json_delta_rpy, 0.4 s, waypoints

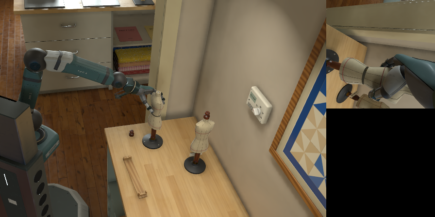R 337 -528 242, -19 -74 -64, 97 -25 0, 66, tips 14 6 124, 21 87 126, 4 87 125. Base. Camera -915 -901 1330, 74 20 -64, 34 -94 10

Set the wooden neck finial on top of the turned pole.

{"arm": {"position": {"x": -0.5, "y": 0.8, "z": 8.9}, "grip": 0.78, "thumb": {"thumb_x": 0.9, "thumb_y": -5.2, "thumb_z": 0.0}, "index": {"index_x": 0.0, "index_y": 5.5, "index_z": 0.0}, "middle": {"middle_x": 0.0, "middle_y": 5.8, "middle_z": 0.0}}, "base": {"forward": 0.2, "left": 0.0, "turn_left": 0.0}}
